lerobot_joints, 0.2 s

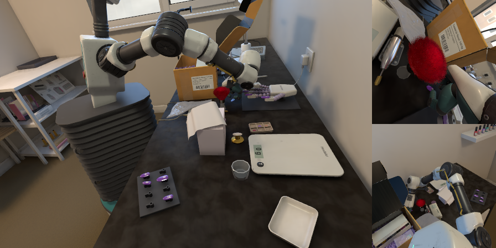R joints -32 122 78 -3 64 32, 513 -397 761, 26 8 -96, -23 97 2, 6, tips 18 32 106, 18 63 108, 6 44 74, -10 40 66, -21 39 60. Torso joints 137. Base. Camera -5 -1057 1195, 31 78 -55, 87 -46 -16
{"j1.pos": -32.0, "j2.pos": 121.5, "j3.pos": 77.9, "j4.pos": -3.4, "j5.pos": 64.3, "j6.pos": 32.1, "grip.pos": 7, "thumb_x.pos": 17.6, "thumb_y.pos": 31.8, "thumb_z.pos": 106.1, "index_x.pos": 18.0, "index_y.pos": 62.7, "index_z.pos": 107.9, "middle_x.pos": 6.1, "middle_y.pos": 43.6, "middle_z.pos": 74.3, "ring_x.pos": -9.7, "ring_y.pos": 40.1, "ring_z.pos": 65.9, "little_x.pos": -20.9, "little_y.pos": 38.9, "little_z.pos": 59.6, "t1.pos": 137.0, "forward.pos": 0.0, "left.pos": 0.0, "turn_left.pos": 0.0}

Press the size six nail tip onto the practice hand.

{"j1.pos": -33.6, "j2.pos": 121.8, "j3.pos": 77.9, "j4.pos": -2.0, "j5.pos": 63.6, "j6.pos": 30.0, "grip.pos": 6, "thumb_x.pos": 17.5, "thumb_y.pos": 32.1, "thumb_z.pos": 105.3, "index_x.pos": 17.7, "index_y.pos": 62.6, "index_z.pos": 107.3, "middle_x.pos": 6.1, "middle_y.pos": 43.6, "middle_z.pos": 74.7, "ring_x.pos": -9.8, "ring_y.pos": 40.2, "ring_z.pos": 65.3, "little_x.pos": -21.0, "little_y.pos": 39.0, "little_z.pos": 59.4, "t1.pos": 137.0, "forward.pos": -0.1, "left.pos": -0.1, "turn_left.pos": 0.0}
